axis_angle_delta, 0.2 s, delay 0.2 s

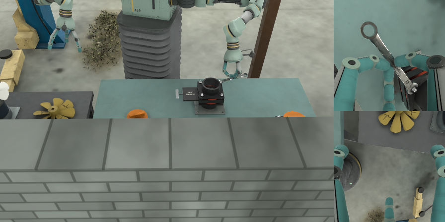R 431 -322 1073, 33 -9 -94, -9 -99 7, 142, tips 0 -82 147, 71 41 147, -71 41 147. L 323 538 960, 36 21 -91, 73 54 41, 6, tips 0 18 134, 6 -4 132, -6 -5 132. Base. Camera 1559 534 1979, -66 -19 -73, -27 96 -1

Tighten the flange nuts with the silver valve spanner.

right position: 0.1 0.1 0.0; rotation: 0.03 1.00 0.01 0.1
left position: -0.2 -0.2 0.0; rotation: -0.04 -0.04 1.00 2.1; gripper: 0.0; thumb: 0.0 -0.6 -0.4; index: -0.6 0.4 -0.5; middle: 0.6 0.5 -0.5
base: 0.0 0.0 0.0
